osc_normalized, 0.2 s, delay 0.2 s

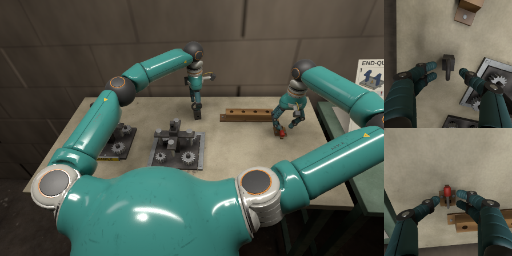R 486 -399 919, 1 5 -100, 2 100 5, 31, tips 0 -24 146, 12 24 147, -12 24 147. L 607 -56 934, 2 1 -100, -97 -23 -2, 42, tips 0 30 146, 12 -30 147, -12 -29 146. Base. Camera -199 -137 1571, 71 10 -70, 7 -100 -7

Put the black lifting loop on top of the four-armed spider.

[0.000, 0.000, 0.000, 0.000, 0.000, 0.000, 0.51, 0.000, 0.000, 0.000, 0.000, 0.000, 0.000, 0.000, 0.000, 0.000, 0.001, 0.000, -0.075, 0.000, 0.000, 0.000, 0.32, 0.000, 0.000, 0.000, 0.000, 0.000, 0.000, 0.000, 0.000, 0.000, 0.000, 0.000, 0.000]
